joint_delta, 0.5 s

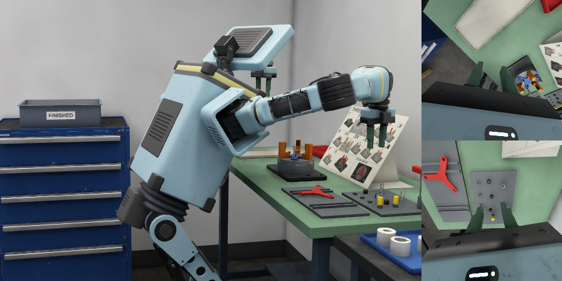R joints 149 57 -115 94 -72 91 121, 516 -365 189, 1 1 -100, 100 6 1, 38. L joints 148 59 -91 97 110 -114 -109, 455 359 306, 0 0 -100, 49 -87 0, 38. Torso joints 406. Base. Camera -628 -1768 487, 36 92 -17, 93 -36 1

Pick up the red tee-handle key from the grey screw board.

R507562470336460536378500 L501500500499500499500500 B500500500
